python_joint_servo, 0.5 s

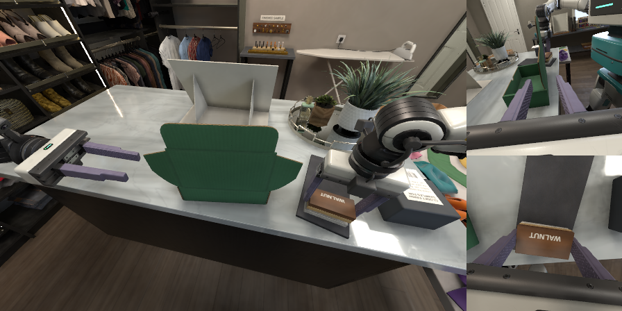R joints 117 61 -117 130 -87 80 89, 364 -255 46, 8 -4 -100, -40 -92 1, 104. L joints 80 81 -92 94 -12 77 -102, 398 244 157, -4 -98 -20, -100 5 -3, 50. Torso joints 382. Base. Head 0 45. Camera 152 0 434, 71 0 -70, 0 -100 0
right.servo_j([2.049, 1.070, -2.042, 2.267, -1.515, 1.398, 1.556])
right.gripper.move(0.104)
left.servo_j([1.396, 1.411, -1.610, 1.637, -0.208, 1.345, -1.776])
left.gripper.move(0.050)
torso.move(0.382)
base.move(0.000, 0.000, 0.000)
head.move(0.001, 0.779)

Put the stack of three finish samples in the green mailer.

right.servo_j([2.037, 1.066, -2.062, 2.271, -1.541, 1.377, 1.572])
right.gripper.move(0.120)
